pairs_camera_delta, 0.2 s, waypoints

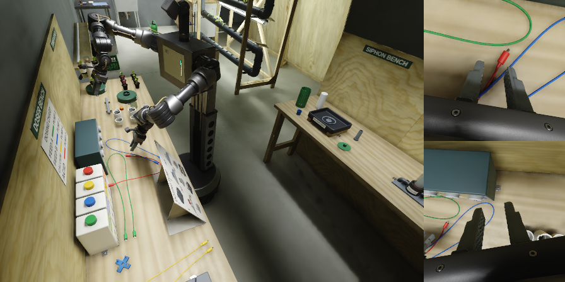R -718 -303 1360, -41 85 32, -67 -52 53, 29. L -501 40 1390, -54 73 42, -32 -64 70, 29. Base. Camera 1071, 6 -75 -66

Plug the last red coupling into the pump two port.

R: position x=+0 y=+0 z=+0 | L: position x=+9 y=-7 z=+21 rotation rx=+0.2 ry=+0.7 rz=+0.6
